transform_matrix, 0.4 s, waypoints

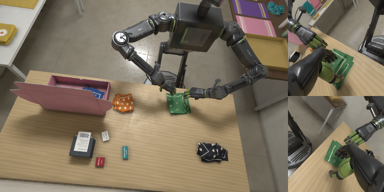R 373 -126 94, 1 -1 -100, -10 100 -1, 56, tips 15 11 124, 21 82 125, 4 82 125, -12 83 122, -27 85 110. L 397 58 93, 0 0 -100, 36 93 0, 56, tips 15 -12 125, 21 -83 125, 4 -82 126, -13 -82 121, -28 -85 110. Base. Camera 905 -343 1082, -43 6 -90, -8 99 10
right matrix: -0.995 -0.096 0.012 0.373 -0.096 0.995 -0.009 -0.126 -0.011 -0.010 -1.000 0.094; gripper: 0.056; thumb: 0.015 0.011 0.124; index: 0.021 0.082 0.125; middle: 0.004 0.082 0.125; ring: -0.012 0.083 0.122; little: -0.027 0.085 0.110
left matrix: -0.935 0.355 -0.005 0.397 0.355 0.935 0.001 0.058 0.005 -0.001 -1.000 0.093; gripper: 0.056; thumb: 0.015 -0.012 0.125; index: 0.021 -0.083 0.125; middle: 0.004 -0.082 0.126; ring: -0.013 -0.082 0.121; little: -0.028 -0.085 0.110
base: 0.000 0.000 0.000

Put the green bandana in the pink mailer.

right matrix: -0.995 -0.096 0.012 0.373 -0.096 0.995 -0.010 -0.127 -0.011 -0.011 -1.000 0.095; gripper: 0.055; thumb: 0.015 0.012 0.124; middle: 0.004 0.081 0.125
left matrix: -0.982 0.191 -0.005 0.428 0.191 0.982 0.008 0.065 0.006 0.007 -1.000 0.096; middle: 0.004 -0.082 0.125; ring: -0.013 -0.083 0.121
base: 0.000 0.001 0.000
